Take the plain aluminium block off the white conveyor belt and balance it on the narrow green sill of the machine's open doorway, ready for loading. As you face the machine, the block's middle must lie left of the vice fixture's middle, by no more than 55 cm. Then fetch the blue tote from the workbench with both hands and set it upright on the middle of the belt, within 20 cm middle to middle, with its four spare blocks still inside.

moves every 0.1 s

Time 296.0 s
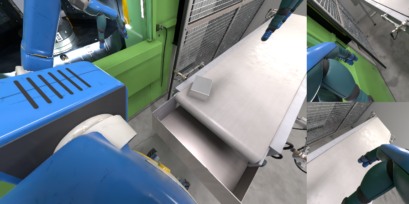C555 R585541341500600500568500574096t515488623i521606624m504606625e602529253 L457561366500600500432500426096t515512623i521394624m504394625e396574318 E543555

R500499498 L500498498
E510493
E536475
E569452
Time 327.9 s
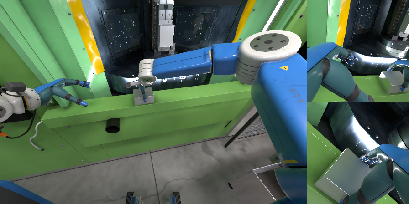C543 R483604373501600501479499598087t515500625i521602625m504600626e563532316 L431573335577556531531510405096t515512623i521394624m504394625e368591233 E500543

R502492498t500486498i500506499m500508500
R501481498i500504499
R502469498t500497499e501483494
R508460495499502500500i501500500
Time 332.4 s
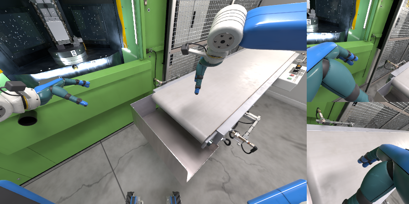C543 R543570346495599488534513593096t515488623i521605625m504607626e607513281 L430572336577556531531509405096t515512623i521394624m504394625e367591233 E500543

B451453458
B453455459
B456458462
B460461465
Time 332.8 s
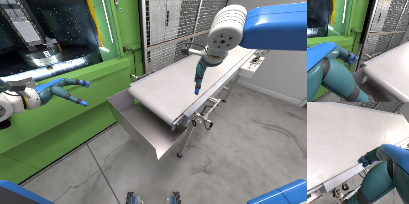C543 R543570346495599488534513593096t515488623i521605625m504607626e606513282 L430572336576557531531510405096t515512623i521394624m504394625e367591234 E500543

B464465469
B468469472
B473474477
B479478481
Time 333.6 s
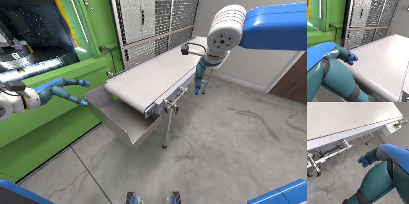C543 R543570346495599488534513593096t515488623i521605625m504607626e606513282 L430572336576557531531510405096t515512623i521394624m504394625e366591234 E500543

B504498495
B508496490
B513493484
B517491477
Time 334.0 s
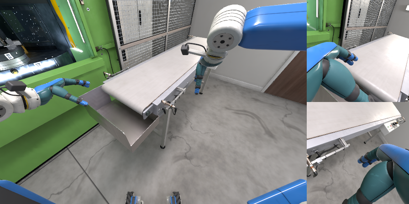C543 R543570346496599488534513593096t515488623i521605625m504607626e609513282 L431573336577556531531510405096t515512623i521394624m504394625e369591234 E500543

B521488472
B525486466
B530484460
B533482455
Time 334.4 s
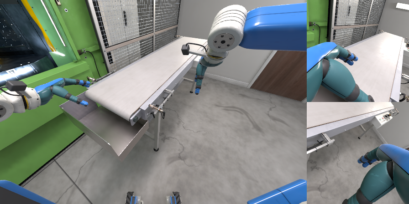C543 R544570346496599488534513593096t515488623i521605625m504607626e608513282 L431572336577556531531510405096t515512623i521394624m504394625e368591234 E500543

B537480450
B540477445
B543475441
B546472436
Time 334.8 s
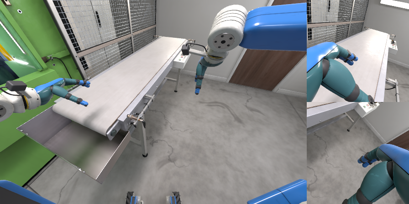C543 R544570346496599488534513593096t515488623i521605625m504607626e609513282 L431573336577556531531509405096t515512623i521394624m504394625e369591234 E500543

B550471431
B552469428
B555467424
B557465421
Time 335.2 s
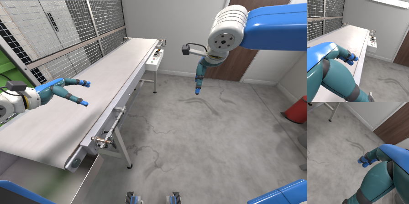C543 R544570346496599488534513593096t515488623i521605625m504607626e609513281 L431573336577556531531509405096t515512623i521394624m504394625e369591234 E500543

B558465419
B561463415
B561462414
B563461412
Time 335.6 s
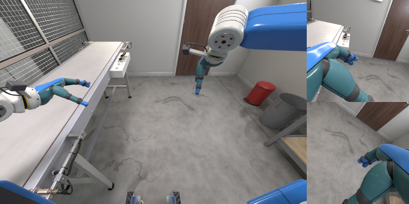C543 R544570346496599488534513593096t515488623i521605625m504607626e609513281 L431573336577556531531509405096t515512623i521394624m504394625e369591234 E500543

B564461411
B565460409
B565459409
B565459408
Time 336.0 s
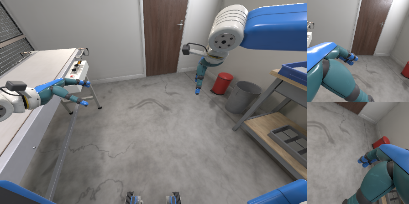C543 R544570346496599488534513593096t515488623i521605625m504607626e609513281 L431573336577556531531509405096t515512623i521394624m504394625e369591234 E500543

B564460410
B565460409
B563461411
B562462413
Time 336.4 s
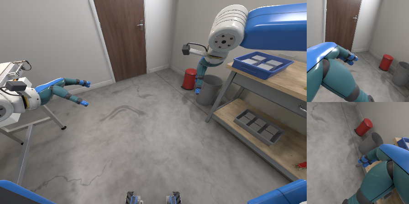C543 R544570346496599488534513593096t515488623i521605625m504607626e609513281 L431573335577556531531509405096t515512623i521394624m504394625e368591233 E500543

B561462414
B560463417
B558464419
B555466423
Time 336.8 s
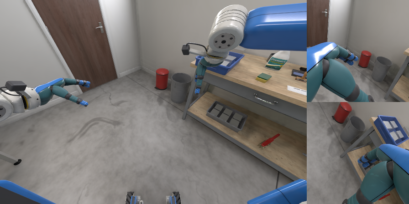C543 R544570346496599488534513593096t515488623i521605625m504607626e608513281 L431573335577556531531509405096t515512623i521394624m504394625e368591233 E500543

B553468426
R500497496 B552469428
B549472432
B545473437
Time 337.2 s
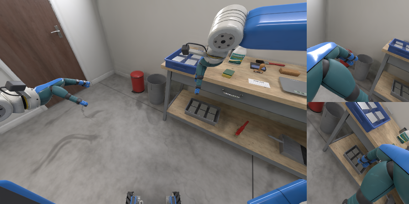C543 R543570346496599488534513593096t515488623i521605625m504607626e608513281 L431573335577556531531509405096t515512623i521394624m504394625e368591233 E500543

B543475441
B539477446
B535480451
B532482456
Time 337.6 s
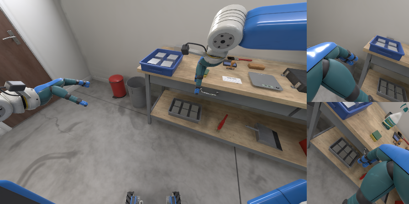C543 R543570346495599488534513593096t515488623i521605625m504607626e607513281 L430572335577556531531509405096t515512623i521394624m504394625e367591233 E500543

B528485462
B524487467
B520489473
B516491479
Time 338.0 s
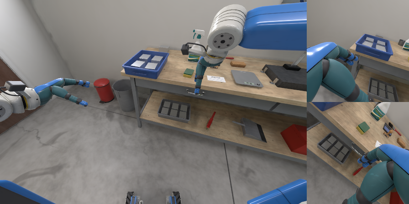C543 R543570346495599488534513593096t515488623i521605625m504607626e607513281 L430572335577557531531509405096t515512623i521394624m504394625e367591233 E500543

B512494484
B507496490
hold
hold
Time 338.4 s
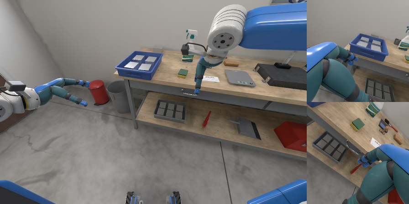C543 R543570346495599488534513593096t515488623i521605625m504607626e607513281 L430572335576557531531509405096t515512623i521394624m504394625e367591233 E500543

hold
hold
hold
hold
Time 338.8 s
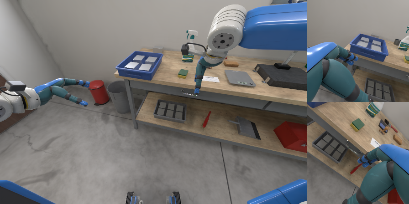C543 R543570346496599488534513593096t515488623i521605625m504607626e607513282 L431572336577556531531510405096t515512623i521394624m504394625e368591234 E500543

hold
hold
hold
hold
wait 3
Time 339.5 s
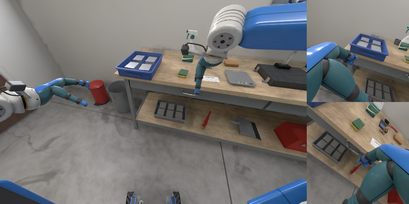C543 R543570346496599488534513593096t515488623i521605625m504607626e607513282 L430572336577556531531510405096t515512623i521394624m504394625e368591234 E500543

B502502499
B507505498
B514510495
B520516493
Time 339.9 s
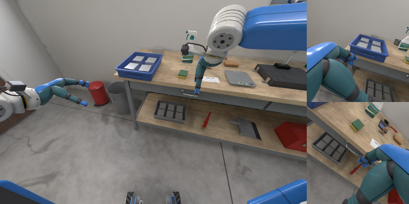C543 R543570346495599488534513593096t515488623i521605625m504607626e607513282 L430572336576557531531510406096t515512623i521394624m504394625e367591233 E500543

B527521491
B533525489
B539529487
B544533486
